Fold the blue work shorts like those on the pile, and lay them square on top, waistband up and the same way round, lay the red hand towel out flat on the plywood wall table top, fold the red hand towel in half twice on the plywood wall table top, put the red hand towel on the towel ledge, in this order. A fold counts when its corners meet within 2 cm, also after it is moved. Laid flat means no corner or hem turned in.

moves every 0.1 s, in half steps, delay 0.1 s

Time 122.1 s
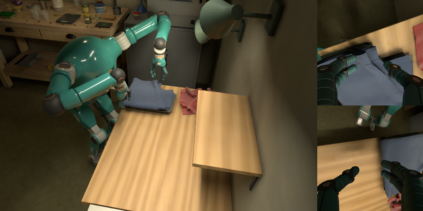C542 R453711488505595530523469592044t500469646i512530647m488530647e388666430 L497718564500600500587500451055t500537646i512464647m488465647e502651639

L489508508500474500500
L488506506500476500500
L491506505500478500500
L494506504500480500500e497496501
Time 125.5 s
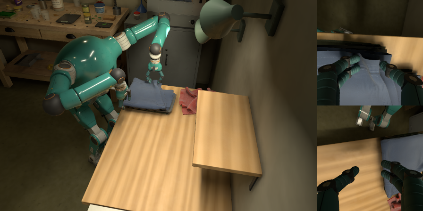C542 R453711488505595530523469592044t500469646i512530647m488530647e388666430 L491728566500600500599500483039t500528645i512472646m488472647e504653638

Lt500498500i500501500m500502500
Lt500492499i500507499m500507499
Lt500488496i500511497m500511497
Lt500483494i500514496m500514496
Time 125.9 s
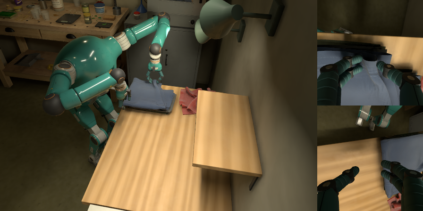C542 R453711488505595530523469592044t500469646i512530647m488530647e388666430 L491728566500600500599500483028t500522644i512476646m488477646e504653638

Lt500488496i500511497
Li500507499m500506499
Lt500499502i500503501m500502501
Lm500502501
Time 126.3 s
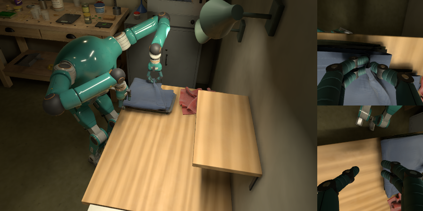C542 R453711488505595530523469592044t500469646i512530647m488530647e388666430 L491728566500600500599500483001t500507641i512489644m488490643e504653638

Lt500500502i500501501m500501501
Lt500497500i500504500m500504500
Lt500498500m500503500
Lt500493497i500507498m500507498
hold
Lt500495498m500505498
Lt500497499i500504499m500503499
Lt500498500i500502500m500502500
Lt500499500
Lt500499501i500501500m500501500
Lt500501501i500501500m500500501
L503500499t500502501i500500501
L507500499t500502501
